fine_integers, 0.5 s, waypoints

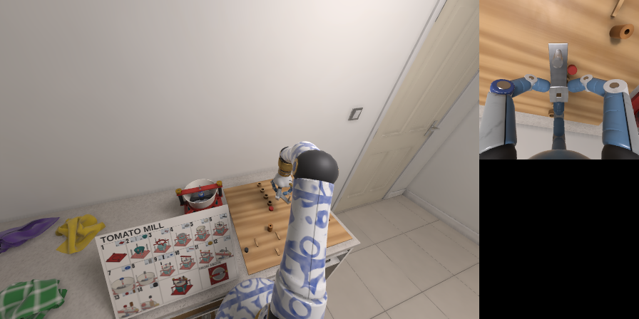R 517 -245 991, 1 1 -100, 24 97 1, 29, tips 0 -24 132, 20 11 132, -18 10 131. Base. Camera 24 125 1621, 78 -24 -57, -30 -96 0
51745,-24545,99118,3836,31112,135,2888,0,-2360,13210,1971,1123,13213,-1842,1016,13104,0,0,0

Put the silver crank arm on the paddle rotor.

55168,-8916,106319,-5463,30893,101,1427,0,-1459,12609,671,224,12313,-741,415,12502,3,-5,-5
